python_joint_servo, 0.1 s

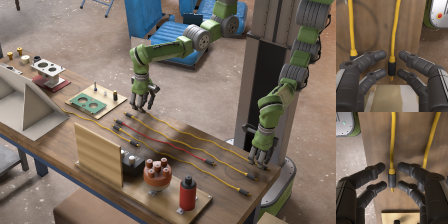R joints 13 -6 79 28 46 -127 33, 531 -297 27, -1 1 -100, 100 -1 -1, 19, tips 18 -18 146, 18 17 146, -18 17 146, -18 -17 146. L joints 8 -3 67 43 52 -136 42, 538 257 27, 0 -2 -100, -100 1 0, 19, tips 18 18 146, 18 -17 146, -18 -17 146, -18 17 146. Torso joints 670. Base. Camera 1765 708 1192, -65 -46 -60, -59 81 1
right.servo_j([0.226, -0.098, 1.372, 0.496, 0.803, -2.222, 0.580])
right.gripper.move(0.019)
right.move_thumb(0.018, -0.018, 0.146)
right.move_index(0.018, 0.017, 0.146)
right.move_middle(-0.018, 0.017, 0.146)
right.move_ring(-0.018, -0.017, 0.146)
left.servo_j([0.143, -0.058, 1.174, 0.745, 0.912, -2.369, 0.738])
left.gripper.move(0.019)
left.move_thumb(0.018, 0.018, 0.146)
left.move_index(0.018, -0.017, 0.146)
left.move_middle(-0.018, -0.017, 0.146)
left.move_ring(-0.018, 0.017, 0.146)
torso.move(0.670)
base.move(0.000, 0.000, 0.000)

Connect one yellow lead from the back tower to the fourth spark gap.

right.servo_j([0.226, -0.104, 1.350, 0.508, 0.785, -2.194, 0.562])
right.gripper.move(0.016)
right.move_thumb(0.018, -0.016, 0.147)
right.move_index(0.018, 0.015, 0.147)
right.move_middle(-0.018, 0.015, 0.147)
right.move_ring(-0.018, -0.016, 0.146)
left.servo_j([0.142, -0.063, 1.145, 0.764, 0.882, -2.333, 0.713])
left.gripper.move(0.016)
left.move_thumb(0.018, 0.016, 0.147)
left.move_index(0.018, -0.015, 0.147)
left.move_middle(-0.018, -0.015, 0.147)
left.move_ring(-0.018, 0.015, 0.147)
